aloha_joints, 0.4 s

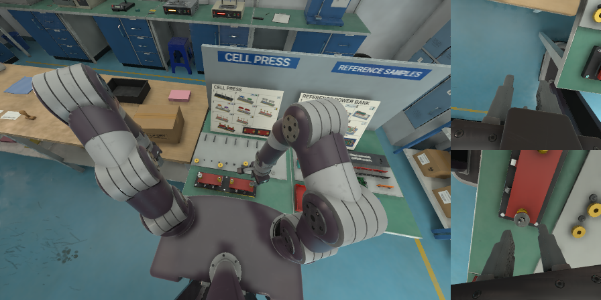R joints -22 11 44 117 1 8 85, 293 -91 933, 0 0 -100, 89 46 0, 35. L joints 43 20 16 125 0 19 -44, 280 394 992, 0 0 -100, -3 -100 0, 35. Torso joints 777. Base. Camera 8 14 1639, 52 9 -85, 16 -99 0
[0.745, 0.349, 0.271, 2.179, -0.003, 0.337, -0.768, 0.37, -0.392, 0.189, 0.773, 2.036, 0.012, 0.146, 1.478, 0.37, 0.777, 0.000, 0.000, 0.000]

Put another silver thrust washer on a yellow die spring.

[0.745, 0.349, 0.271, 2.179, -0.003, 0.337, -0.768, 0.37, -0.057, 0.379, 0.726, 1.829, -0.007, 0.206, 1.248, 0.37, 0.777, 0.000, 0.000, 0.000]
